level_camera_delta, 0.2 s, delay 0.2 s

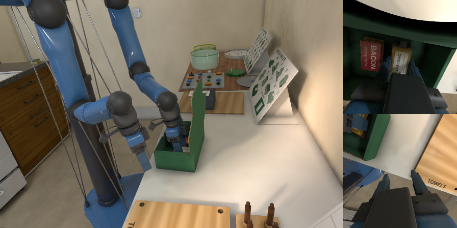R -149 504 629, 17 98 -4, 37 -10 -92, 60. L -23 584 782, 15 99 -4, -26 0 -96, 47. Base. Camera 1426, -5 47 88, 99 11 0

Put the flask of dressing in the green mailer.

R500500500 L500504500500500500512 B500500500
